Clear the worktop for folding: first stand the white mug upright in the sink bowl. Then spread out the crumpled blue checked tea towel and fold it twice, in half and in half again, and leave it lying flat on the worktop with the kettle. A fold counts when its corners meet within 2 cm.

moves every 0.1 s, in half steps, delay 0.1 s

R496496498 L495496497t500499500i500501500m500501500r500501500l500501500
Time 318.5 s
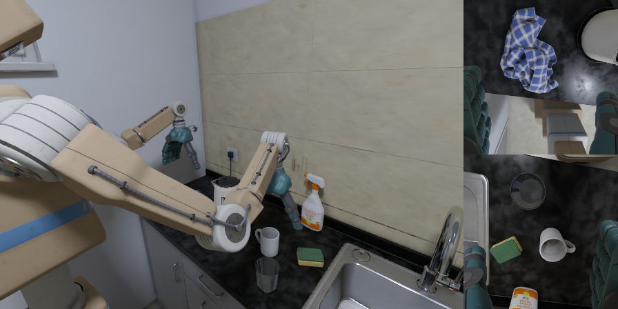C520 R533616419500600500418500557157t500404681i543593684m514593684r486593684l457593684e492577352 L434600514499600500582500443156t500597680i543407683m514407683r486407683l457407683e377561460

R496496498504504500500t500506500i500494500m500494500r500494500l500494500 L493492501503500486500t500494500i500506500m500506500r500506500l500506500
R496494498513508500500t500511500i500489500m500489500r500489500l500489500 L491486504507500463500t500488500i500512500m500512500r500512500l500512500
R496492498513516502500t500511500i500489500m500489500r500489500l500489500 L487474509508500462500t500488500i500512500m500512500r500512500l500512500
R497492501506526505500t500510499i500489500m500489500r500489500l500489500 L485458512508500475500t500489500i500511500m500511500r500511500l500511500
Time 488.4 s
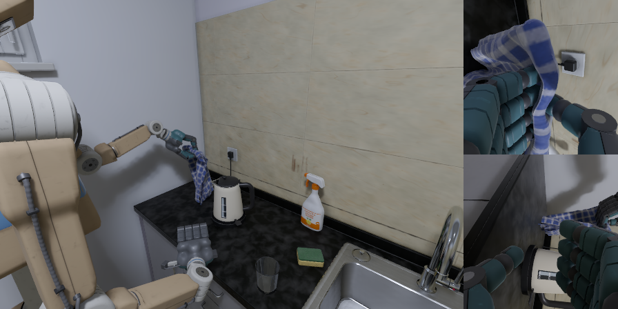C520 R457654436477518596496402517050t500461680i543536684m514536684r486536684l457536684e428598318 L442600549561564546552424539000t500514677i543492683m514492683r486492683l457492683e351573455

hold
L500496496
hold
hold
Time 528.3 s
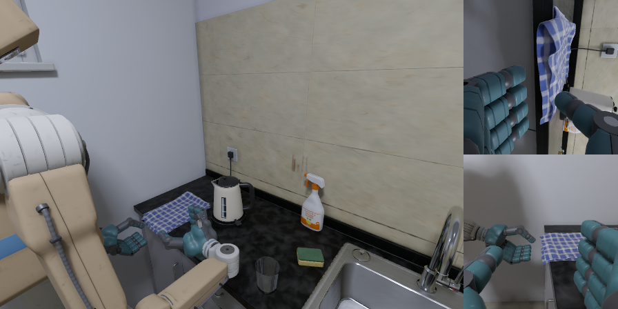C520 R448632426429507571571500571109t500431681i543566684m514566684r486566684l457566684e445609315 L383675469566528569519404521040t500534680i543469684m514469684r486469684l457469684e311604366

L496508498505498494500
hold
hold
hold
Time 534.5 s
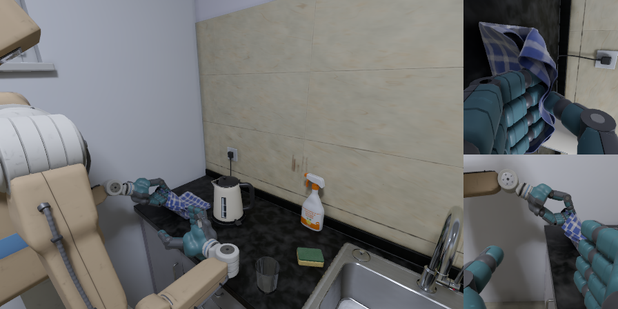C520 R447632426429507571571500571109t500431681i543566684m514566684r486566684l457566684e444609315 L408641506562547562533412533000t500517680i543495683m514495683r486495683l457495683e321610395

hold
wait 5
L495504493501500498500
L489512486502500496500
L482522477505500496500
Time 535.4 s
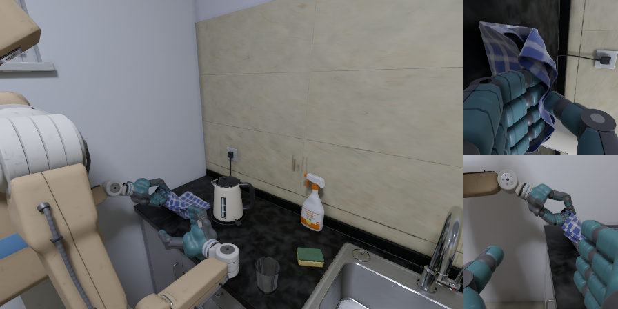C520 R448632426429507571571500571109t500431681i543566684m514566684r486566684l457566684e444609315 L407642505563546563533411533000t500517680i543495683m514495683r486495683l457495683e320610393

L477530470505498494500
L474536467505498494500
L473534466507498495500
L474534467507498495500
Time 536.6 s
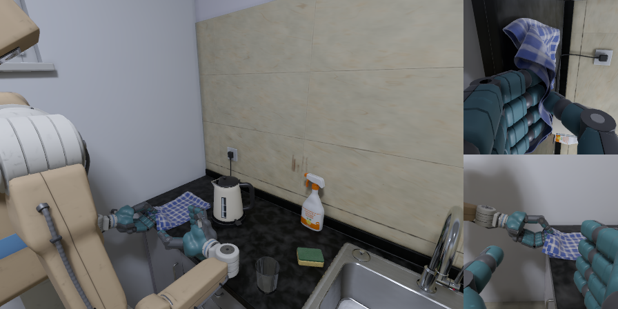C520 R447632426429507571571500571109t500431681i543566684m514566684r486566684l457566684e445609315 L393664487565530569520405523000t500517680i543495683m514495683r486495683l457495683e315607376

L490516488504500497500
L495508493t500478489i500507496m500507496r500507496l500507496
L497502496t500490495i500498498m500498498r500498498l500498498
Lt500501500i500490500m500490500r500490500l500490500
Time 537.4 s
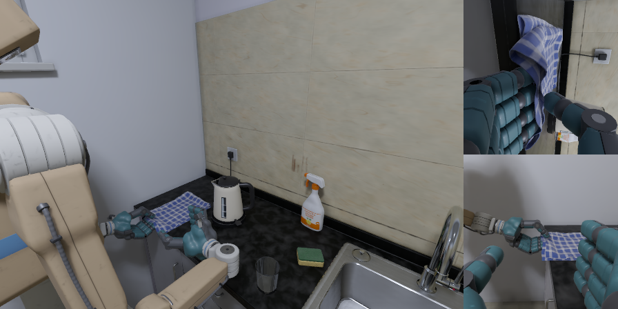C520 R447632426429507571571500571109t500431681i543566684m514566684r486566684l457566684e445609315 L392667485566528570519404521010t500519680i543483683m514483683r486483683l457483683e315607376

hold
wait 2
L496496498
L496496495
L496496495
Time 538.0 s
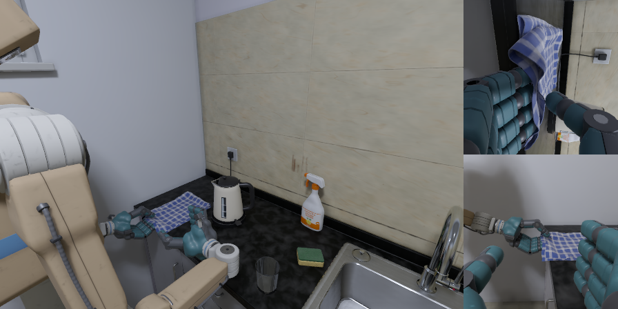C520 R447632426429507571571500571109t500431681i543566684m514566684r486566684l457566684e445609315 L391667485566528570519404521012t500521680i543483683m514483683r486483683l457483683e314607376

L496496495
L496496495
hold
hold
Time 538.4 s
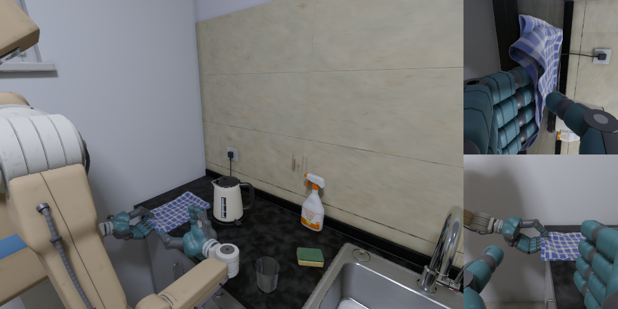C520 R447632426429507571571500571109t500431681i543566684m514566684r486566684l457566684e445609315 L391667485566528570519404521012t500521680i543483683m514483683r486483683l457483683e314607375

hold
Lt500498500i500501500m500501500r500501500
Lt500495500i500504500m500504500r500504500l500504500
hold
Lt500495500i500504500m500504500r500504500l500504500
Lt500495500i500504500m500504500r500504500l500504500
Lt500495500i500504500m500504500r500504500l500504500
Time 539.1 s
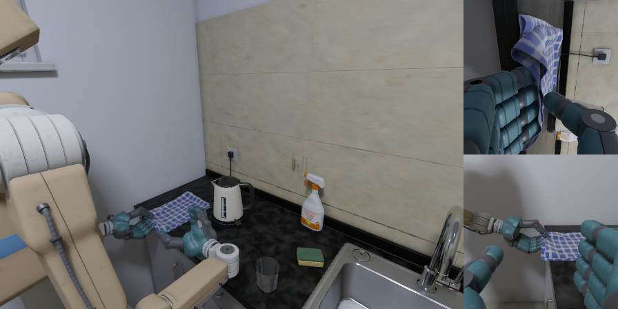C520 R447632426429507571571500571109t500431681i543566684m514566684r486566684l457566684e445609315 L391667485566528570519404521004t500516680i543487683m514487683r486487683l457487683e314607375

Lt500495500i500504500m500504500r500504500l500504500
Lt500495500i500504500m500504500r500504500l500504500
Lt500497500i500505500m500505500r500505500l500505500
Lt500499500i500506500m500506500r500506500l500505500
Lt500499499i500506499m500501499r500501499l500506499
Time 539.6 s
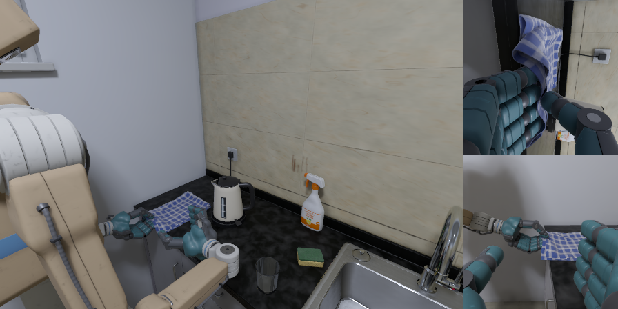C520 R447632426429507571571500571109t500431681i543566684m514566684r486566684l457566684e445609315 L391667485566528570519404521000t500514682i543490684m514490684r486490684l457490684e314607375

Lt500493497i500503498m500503498r500503498l500503498
Lt500482493i500507497m500507497r500507497l500507497
Lt500474487i500511495m500511495r500511495l500511495
Lt500470484i500513494m500513494r500513494l500513494
L498500499i500513494
hold
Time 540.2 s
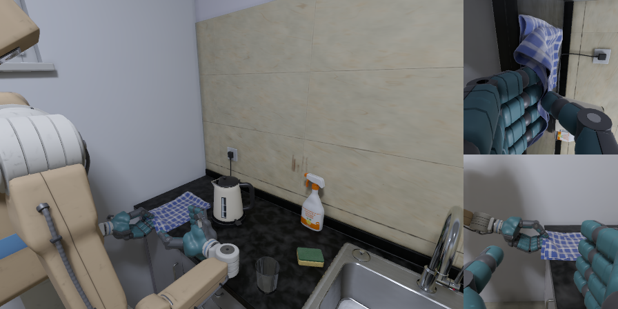C520 R447632426429507571571500571109t500431681i543566684m514566684r486566684l457566684e445609315 L391667485566528570519404521000t500514681i543491684m514491684r486491684l457491684e314607375

hold
L499498497
L499500497
hold
hold
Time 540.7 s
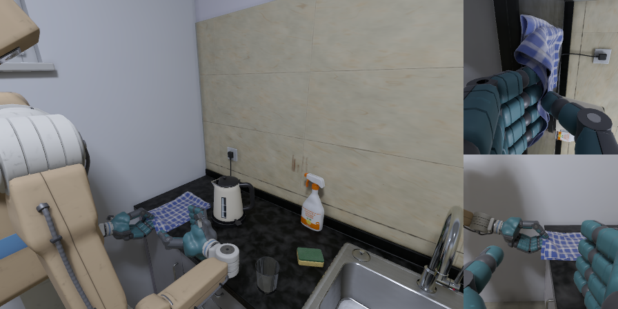C520 R447632426429507571571500571109t500431681i543566684m514566684r486566684l457566684e445609315 L391667484566528570519404521000t500514681i543491684m514491684r486491684l457491684e314607375

hold
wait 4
L502490501
L505482507499500502500
L510474512498500504500
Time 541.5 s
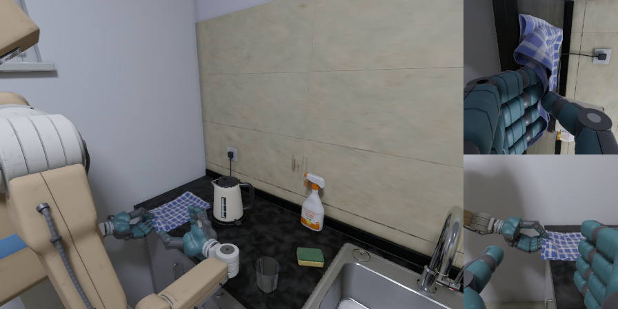C520 R447632426429507571571500571109t500431681i543566684m514566684r486566684l457566684e445609315 L391666485566529570519404521000t500514681i543491684m514491684r486491684l457491684e314607375

L511468514496500503500
L511464517496500503500
L513464518495500504500
L519464521495502504500
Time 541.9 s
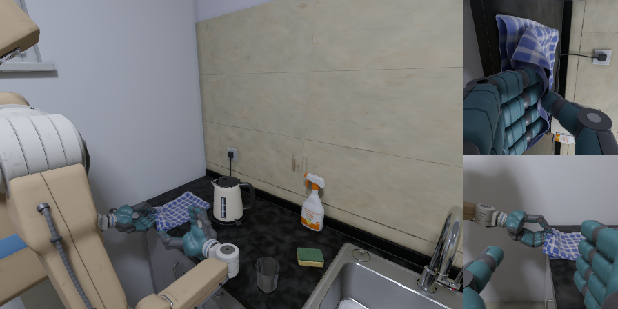C520 R447632426429507571571500571109t500431681i543566684m514566684r486566684l457566684e445609315 L394659489565533569522406524000t500514681i543491684m514491684r486491684l457491684e315607376

L522462527495502504500
L523462530495502506500
L525462531495502506500
L522464532493500505500
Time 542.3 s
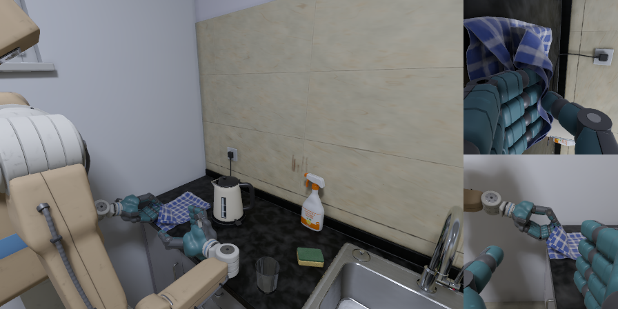C520 R448632426429507571571500571109t500431681i543566684m514566684r486566684l457566684e445609315 L400652495565538566527408528000t500513681i543491684m514491684r486491684l457491684e317608382

L524462532493500505500
L525460531495502506500
L525462531495502506500
L520468526495500504500
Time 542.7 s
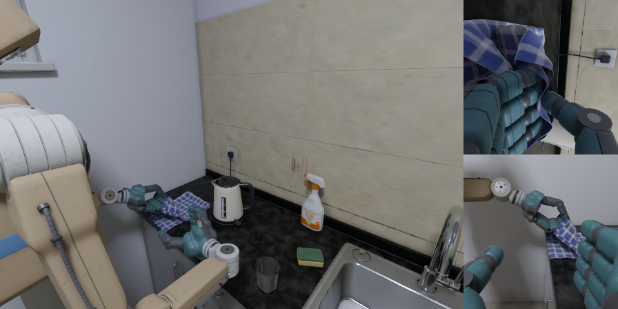C520 R447632426429507571571500571109t500431681i543566684m514566684r486566684l457566684e444609315 L406644503563545563531411532000t500513681i543491684m514491684r486491684l457491684e319610391

L513476518496500503500
L507484508
L502492501499500502500
hold
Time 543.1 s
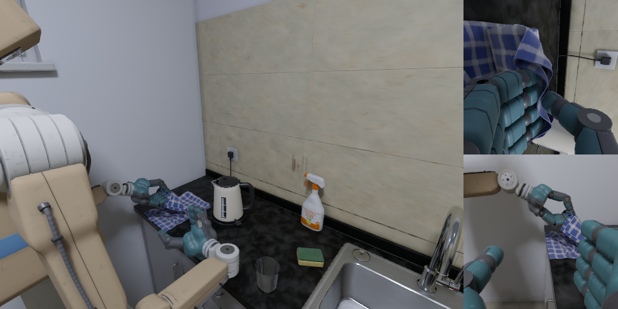C520 R447632426429507571571500571109t500431681i543566684m514566684r486566684l457566684e444609315 L408641506562547562533412534000t500513681i543491684m514491684r486491684l457491684e321610395

hold
hold
hold
hold
hold
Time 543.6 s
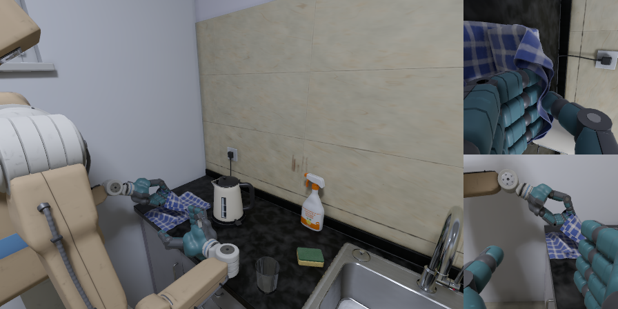C520 R447632426429507571571500571109t500431681i543566684m514566684r486566684l457566684e444609315 L408641506562547562533412534000t500513681i543491684m514491684r486491684l457491684e321610395

L503490504500502500500
L510480512500504500500
L519466523500506500500
L528456532499506502500
L532448539499508502500
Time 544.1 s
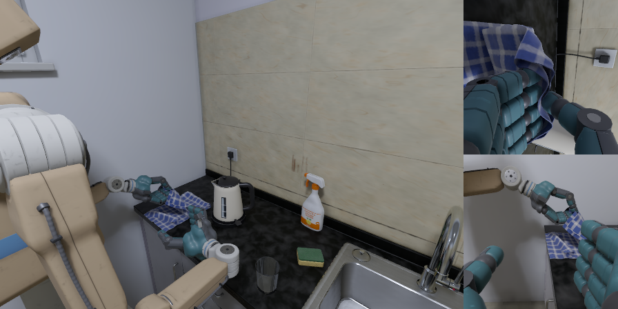C520 R447632426429507571571500571109t500431681i543566684m514566684r486566684l457566684e444609315 L411636510564548560534412533000t500513681i543491684m514491684r486491684l457491684e322609404

R498496499 L534444540499508502500
R492496507498498499500 L534444540499508502500
R486496518498494499500 L534444540499508502500
R476492537499490497500 L534446540499508502500
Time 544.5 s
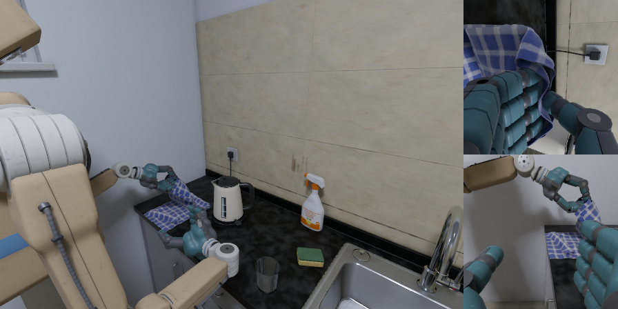C520 R447632427429508570570500571109t500431681i543566684m514566684r486566684l457566684e444609318 L419625519567549556538413532000t500513681i543491684m514491684r486491684l457491684e326606419

R466492552496486494500 L535446542499508502500
R461490563496484494500 L534448540500510500500
R458488564496484494500 L533448537500510500500
R459488562495484493500 L531450536500510500500
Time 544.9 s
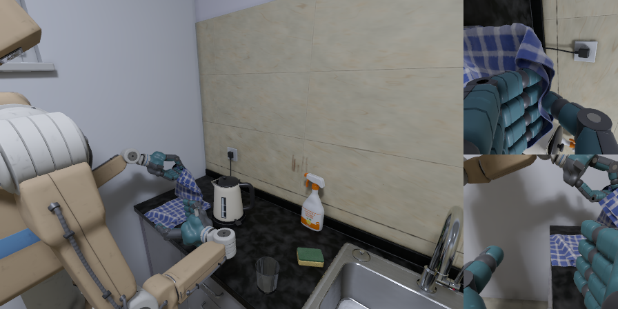C520 R439631440422511562562499579109t500431681i543566684m514566684r486566684l457566684e444609334 L427614528570550551541413530000t500513681i543491684m514491684r486491684l457491684e330601434

R459488562495482493500 L532452534500510500500
R461490563496484494500 L533454532500510500500
R460490565496484494500 L534456531500508500500
R461490563497484492500 L524466523502506501500
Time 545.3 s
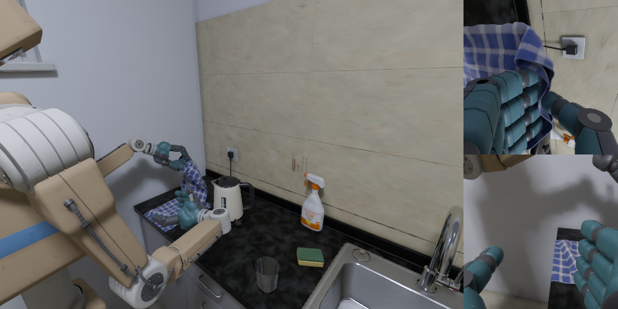C520 R430629454415517550551500586109t500431681i543566684m514566684r486566684l457566684e444605352 L434605537574550545543414527000t500513681i543491684m514491684r486491684l457491684e335593447

R461488563497484492500 L514476512502504501500
R463488560495486493500 L505486503
R466488554496486494500 L502492496501502498500
R476492539498490495500 L500496496
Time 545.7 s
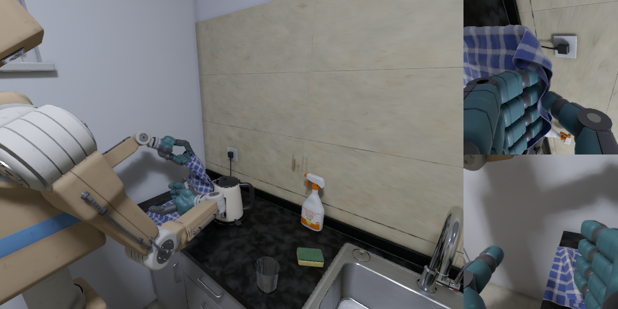C520 R421628469410522538540500592109t500431681i543566684m514566684r486566684l457566684e447596370 L437601540575551543544414525000t500513681i543491684m514491684r486491684l457491684e337591450

R485492524497496496500
R495494506499500497500
R499496497
hold
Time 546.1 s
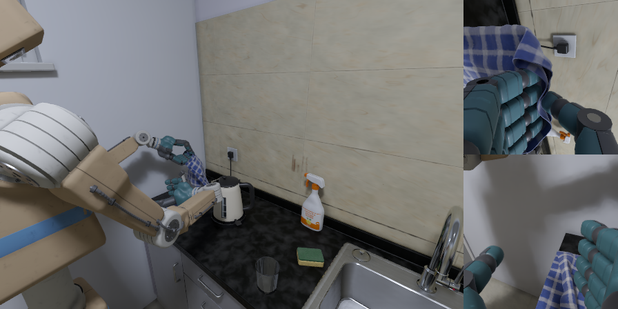C520 R418627474409524535536501593109t500431681i543566684m514566684r486566684l457566684e447594375 L437601540575550543543413525000t500513681i543491684m514491684r486491684l457491684e337591450

hold
hold
hold
hold
